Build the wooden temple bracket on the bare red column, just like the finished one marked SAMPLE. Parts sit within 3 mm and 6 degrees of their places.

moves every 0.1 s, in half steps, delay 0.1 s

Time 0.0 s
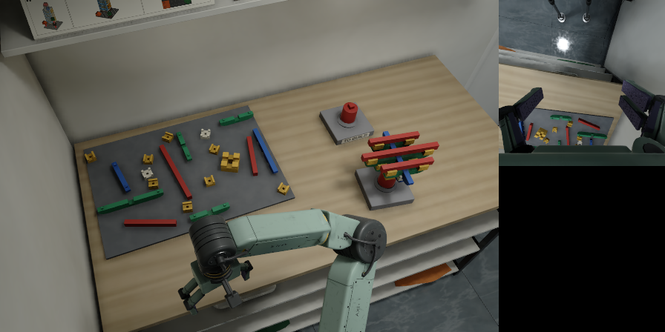C555 R483741332500600500413500450120e559723356

hold
R500494500
R500480500e500482500
R500464500e500464500
R500456500e502454500
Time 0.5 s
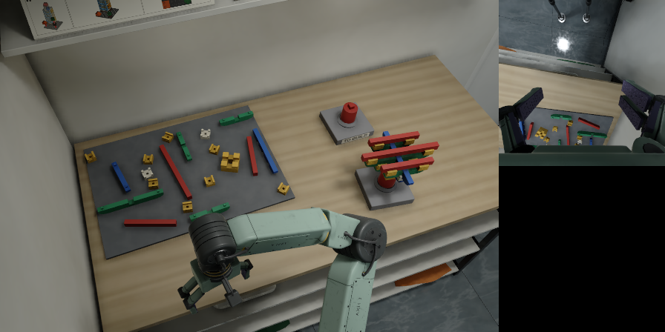C555 R483738332500600500413500450120e558722356

R500464500e502460500
R500478500e501476502
hold
hold
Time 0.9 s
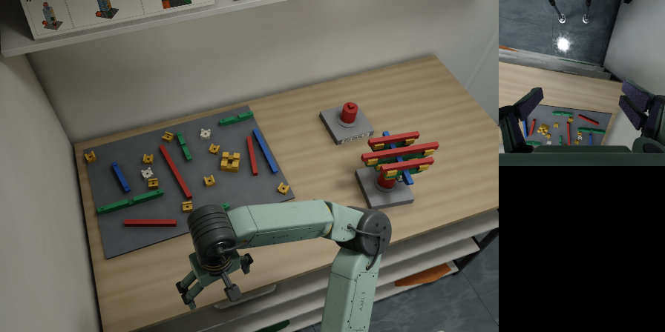C555 R483732332500600500413500450120e559714356

hold
hold
hold
B503499499
B511496496
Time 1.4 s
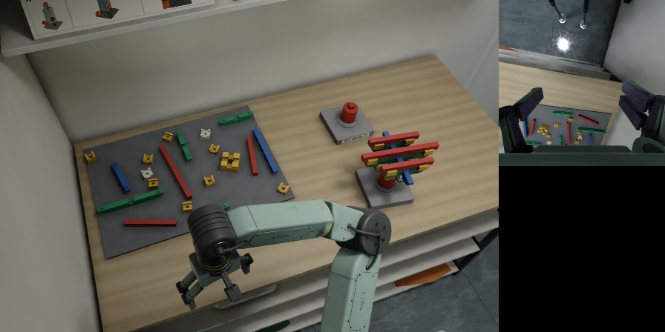C555 R483732332500600500413500450120e559714356

B522490491
B535485485
B545480481
B554477478
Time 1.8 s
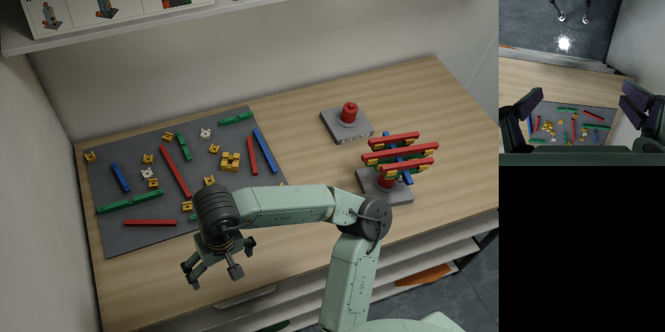C555 R485732345500600500412500453120e560714365

B558474476
B561473474
B561473475
B558474476
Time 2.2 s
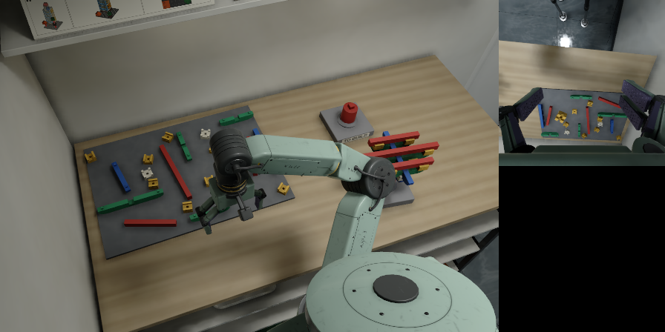C555 R491732378500600500409500459120e567714390

B553476478
B546480480
B537484485
B525489490
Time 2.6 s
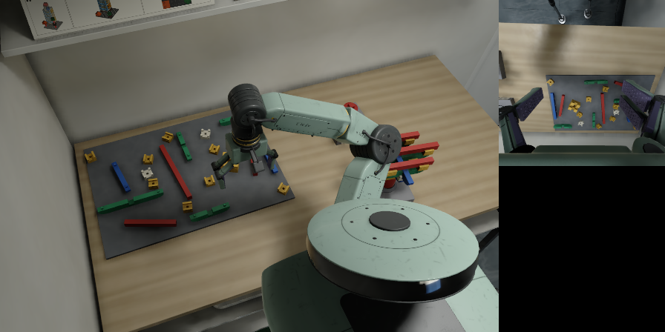C555 R498732406500600500406500465120e575714415

B514494494
hold
hold
hold
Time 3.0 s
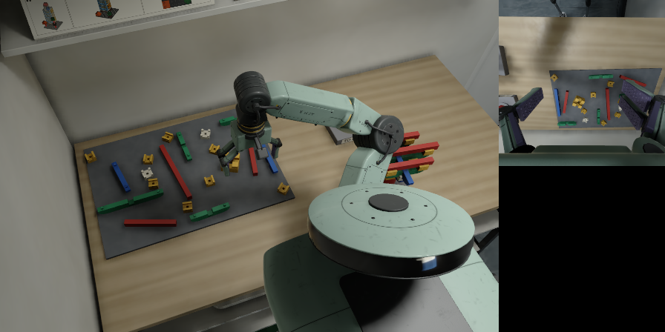C555 R500732412500600500406500466120e578714422

hold
hold
hold
R500500500500500500460
R497498508500502500460
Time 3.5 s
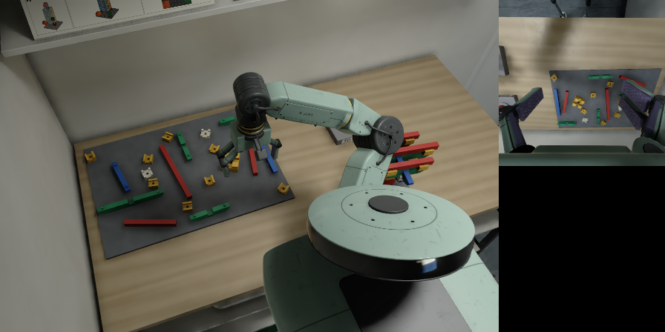C555 R500732411500600500406500466120e578714422

R495498518500502500460
R492512531500504500460
R489532545500506500462e501514508
R486554559500510500500
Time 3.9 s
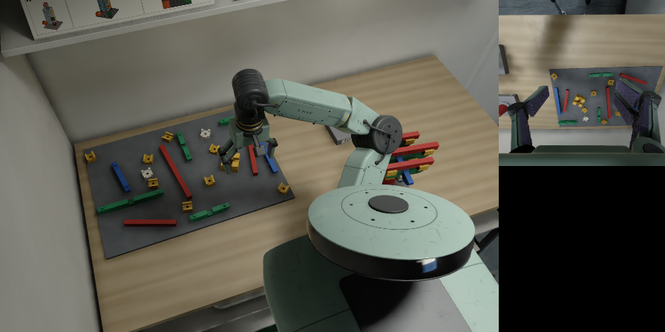C555 R499732415500600500405500468102e577715423

R485566569500512500500
R482576575500516500500
R480582577502516500500
R480584577502518500500
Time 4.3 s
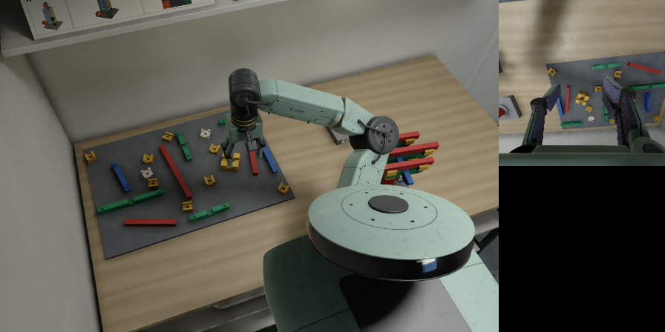C555 R495745428500600499403500476072e577721426

R480586577502518502500
R480584575502518502500
R480584575502518500500
R480586575502518500500
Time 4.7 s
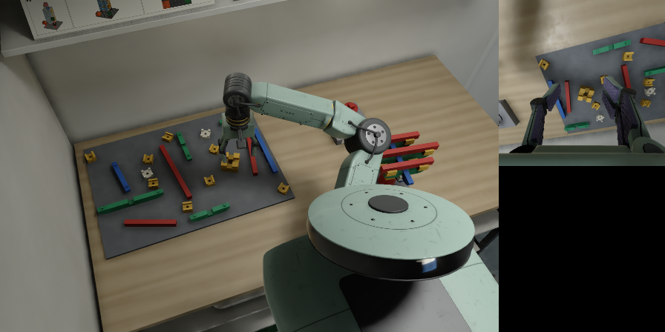C555 R491762444500600499401500488072e576730431

R481588573502518500500
R483586569502516502500
R483584567502514502500
R486576559502514502500
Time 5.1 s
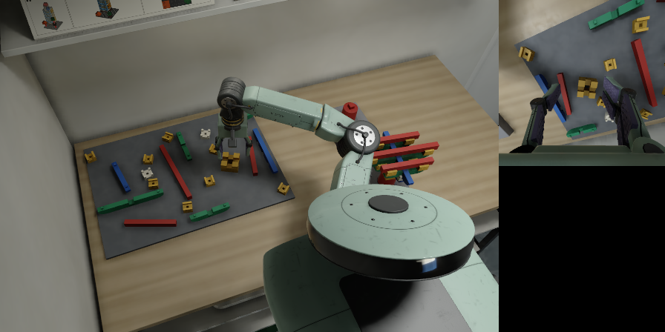C555 R487780458501600499400501501072e572738435

R486568549502512500500
R489554537502508500500
R492546527502506500500
R497534514
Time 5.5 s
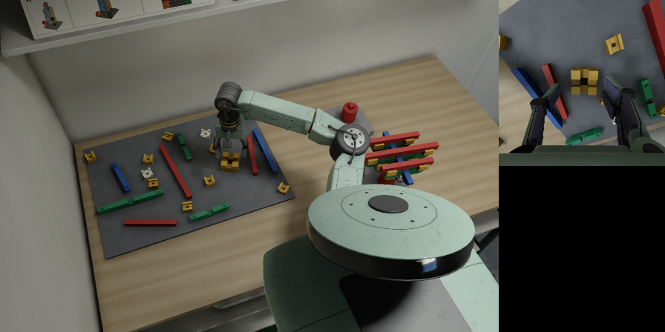C555 R485794469501600499400501509072e568745437

R500524504
R500514502
hold
R500502500
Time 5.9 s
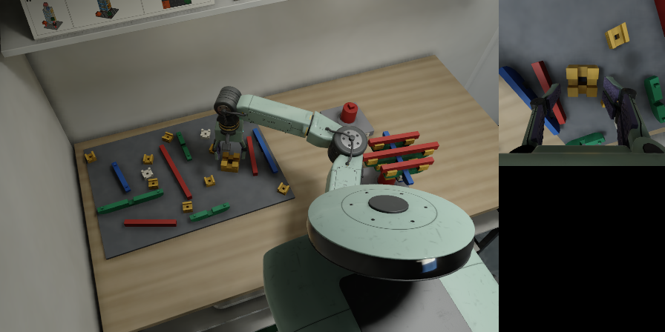C555 R484800471500600500401500510072e568748438

hold
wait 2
R498514498
R498526496498500502500
R498534496
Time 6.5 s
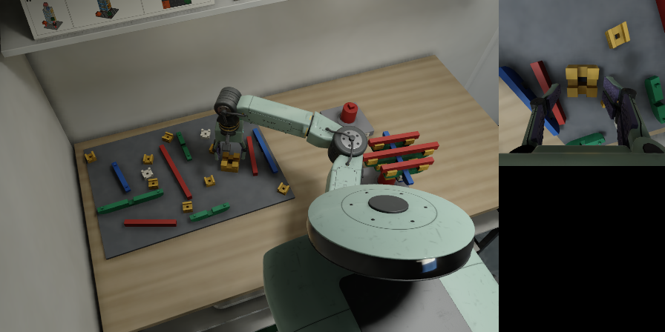C555 R484801471500600500401500510072e568748438

R500534498
R500528498
R500520500
R500512500
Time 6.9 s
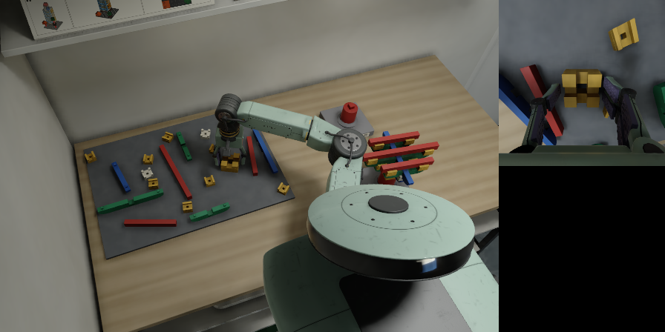C555 R484807470500600499401500510072e569752438

hold
hold
R500498500500500500460
R500498500500500500460
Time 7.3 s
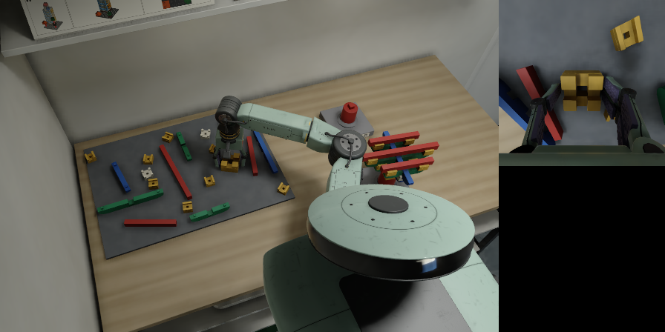C555 R484809470500600499401500510072e569752438

R500500500500500500460
R500500500500500500460
R500500500500500500460
R498500500500500500490
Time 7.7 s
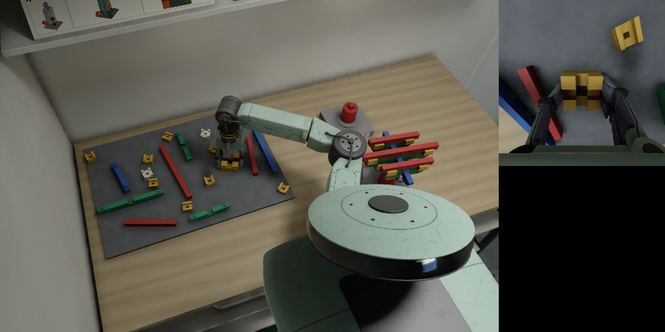C555 R484809470500600499401500510058e569752438

R498500500500500500490
R500500500500500500490
hold
hold
